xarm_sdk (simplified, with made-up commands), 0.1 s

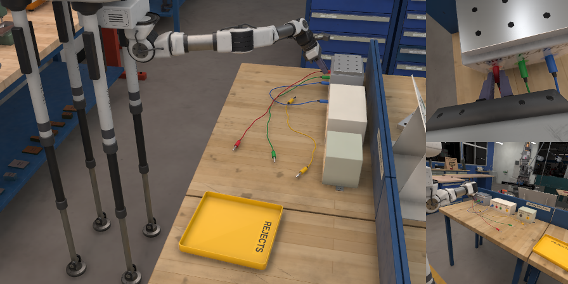R 922 347 59, 58 -1 -82, -2 -100 0, 13. Base. Camera 845 -1646 971, -17 82 -55, 98 20 -1
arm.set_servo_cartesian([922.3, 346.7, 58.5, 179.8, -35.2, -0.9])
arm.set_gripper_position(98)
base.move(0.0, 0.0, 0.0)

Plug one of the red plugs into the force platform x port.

arm.set_servo_cartesian([921.8, 346.2, 58.5, 179.8, -35.2, -0.9])
arm.set_gripper_position(275)
base.move(-0.1, -0.1, 0.0)
